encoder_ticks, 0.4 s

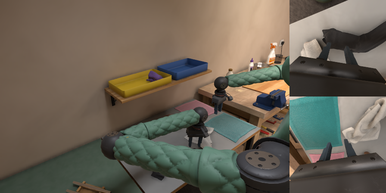R joints 101 69 -108 124 89 -81 49, 620 -361 162, 0 0 -100, -9 100 0, 40. L joints 80 26 -94 124 74 -92 67, 542 -42 88, 5 7 -100, 53 85 9, 44. Torso joints 649. Camera -49 678 856, 75 -50 -43, -57 -82 -6
3202,2839,816,3462,3055,1123,2607,40,2954,2342,975,3462,2895,997,2811,44,649

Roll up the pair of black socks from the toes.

3202,2839,816,3461,3055,1123,2606,41,2940,2291,950,3437,2864,981,2843,45,649
